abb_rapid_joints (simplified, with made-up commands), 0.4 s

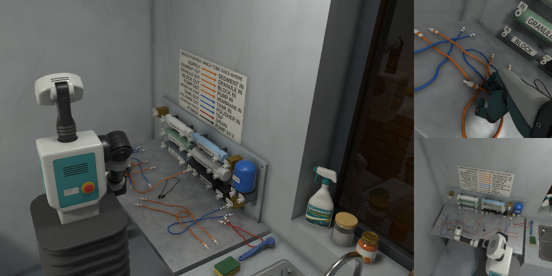R joints 25 3 66 -32 -72 83, 556 -352 821, 19 4 -98, 25 -97 1, 11, tips 18 28 106, 17 65 108, 6 44 74, -10 40 66, -21 39 59. Torso joints 397. Base. Camera -1266 177 1970, 77 -46 -44, -49 -87 5
MoveAbsJ [25.1,3.4,66.1,-31.9,-71.9,83.2], v10, fine, tool0;
g_MoveTo 11.4;
Set_thumb [17.5,28.2,106.4];
Set_index [17.3,65.5,108.3];
Set_middle [6.4,43.7,74.2];
Set_ring [-9.5,39.9,66.1];
Set_little [-21.5,38.8,59.2];
Set_torso [396.9];
Set_base [0.0,0.0,0.0];

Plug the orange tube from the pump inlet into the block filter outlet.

MoveAbsJ [26.2,3.8,64.2,-31.1,-71.3,83.2], v20, fine, tool0;
g_MoveTo 12.2;
Set_thumb [16.9,28.7,106.5];
Set_index [17.3,67.4,108.3];
Set_middle [6.4,44.1,74.1];
Set_ring [-10.2,40.1,66.7];
Set_little [-20.7,38.9,58.9];
